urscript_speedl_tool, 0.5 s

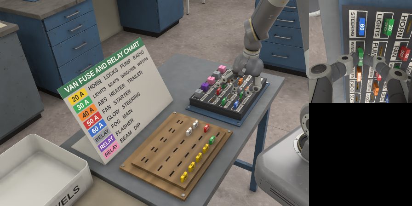R 299 739 1065, -9 99 6, -82 -10 57, 1, tips 0 -13 174, 30 107 171, 0 11 177, -30 95 176. Camera 799, -5 58 81, 100 9 0

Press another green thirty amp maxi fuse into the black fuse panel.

speedl(in_tool([0.001, -0.005, 0.051, 0.00, 0.00, 0.00]), a=5)
rq_move(255)
set_thumb([0.000, 0.000, 0.000])
set_index([0.000, 0.000, 0.000])
set_middle([0.000, 0.000, 0.000])
set_ring([0.000, 0.000, 0.000])
